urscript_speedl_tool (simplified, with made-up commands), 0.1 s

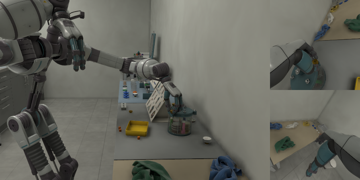R -231 118 902, 0 100 1, 51 1 -86, 119, tips 21 -14 152, 30 130 154, 6 130 155. L 228 448 1347, -1 100 0, -71 0 71, 22, tips 24 -39 153, 34 -81 154, 9 -82 154. Base. Camera 1417, 0 24 97, 100 -1 0

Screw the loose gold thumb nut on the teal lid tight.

right: speedl(in_tool([0.000, 0.000, 0.000, 0.00, 0.00, 0.00]), a=5)
right: rq_move(0)
right: set_thumb([0.000, 0.000, 0.000])
right: set_index([0.000, 0.000, 0.000])
right: set_middle([0.000, 0.000, 0.000])
left: speedl(in_tool([-0.002, 0.008, 0.000, -0.03, 0.05, -1.67]), a=5)
left: rq_move(203)
left: set_thumb([0.000, 0.000, 0.000])
left: set_index([0.000, 0.009, -0.001])
left: set_middle([0.000, 0.000, 0.000])
set_base([0.000, 0.000, 0.00])
